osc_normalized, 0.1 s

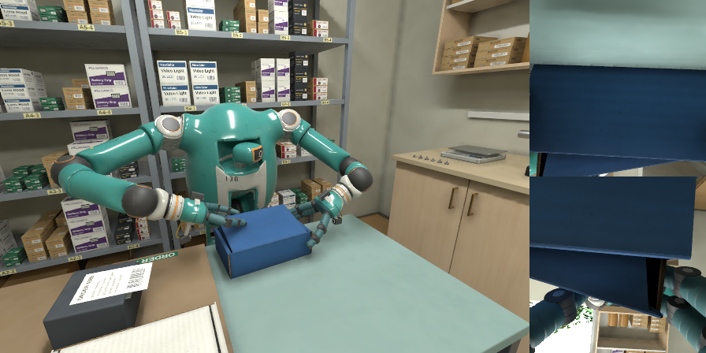R 434 -105 88, -3 92 -40, -99 -9 -13, 42, tips 0 -30 145, 12 31 146, -12 27 146. L 468 56 38, 0 -87 -50, 100 0 0, 126, tips 0 76 144, 12 -74 147, -12 -76 145. Base. Camera 1022 -242 392, -89 33 -30, 36 93 -3

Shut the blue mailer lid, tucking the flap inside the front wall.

[-0.061, -0.003, -0.011, 0.000, 0.000, 0.000, 0.19, 0.000, -0.025, 0.006, 0.000, 0.020, 0.004, 0.000, 0.025, 0.004, 0.000, 0.000, 0.000, 0.000, 0.000, 0.000, -0.88, 0.000, 0.000, 0.000, 0.000, 0.000, 0.000, 0.000, 0.000, 0.000, 0.000, 0.000, 0.000]
